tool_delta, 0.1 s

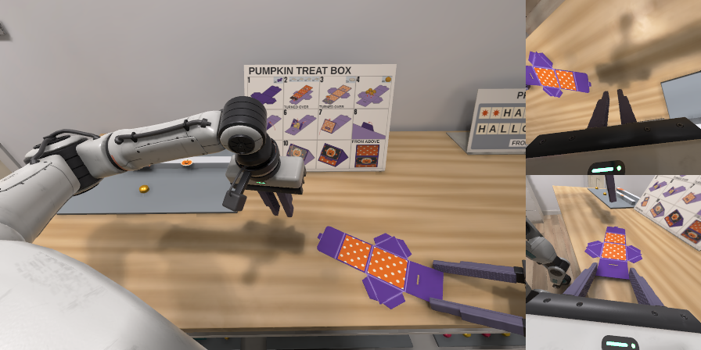R 345 481 201, -73 53 44, 51 0 86, 75. L 43 420 339, 27 94 20, -93 20 30, 20. Base. Head 31 43. Camera 499, 0 68 73, 100 0 0

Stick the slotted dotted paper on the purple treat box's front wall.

R500500500500500500495 L489550481506490492500 B500500500 E500500
